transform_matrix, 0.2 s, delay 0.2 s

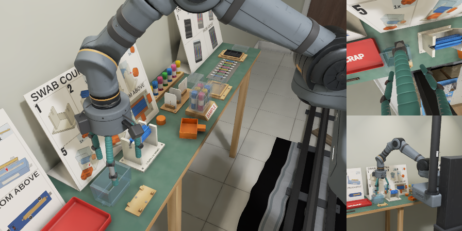R 615 208 98, 1 -1 -100, 51 -86 1, 104. Camera 250 584 636, 37 -70 -61, -89 -46 -1
matrix: 0.861 0.508 0.007 0.615 0.508 -0.861 -0.006 0.208 0.003 0.008 -1.000 0.098; gripper: 0.104

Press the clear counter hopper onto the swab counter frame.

matrix: 0.861 0.508 0.003 0.611 0.508 -0.861 0.003 0.231 0.004 -0.001 -1.000 0.095
